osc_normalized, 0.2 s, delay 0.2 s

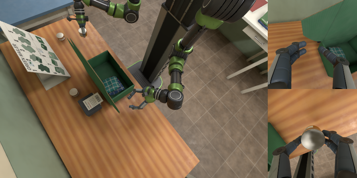R 409 -380 155, 10 -5 -99, -35 -93 1, 45, tips 0 -31 145, 12 33 146, -12 30 146. L 455 260 252, 77 -29 -57, -35 -94 0, 33, tips 0 26 145, 12 -25 147, -12 -24 147. Base. Camera 605 344 934, -28 -19 -94, -79 60 12

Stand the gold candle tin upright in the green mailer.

[-0.031, 0.233, 0.040, 0.000, 0.006, 0.043, 0.51, 0.000, 0.000, 0.000, 0.000, 0.000, 0.000, 0.000, 0.000, 0.000, 0.000, 0.000, 0.000, 0.000, 0.000, 0.000, 0.47, 0.000, 0.000, 0.000, 0.000, 0.000, 0.000, 0.000, 0.000, 0.000, 0.000, 0.000, 0.000]
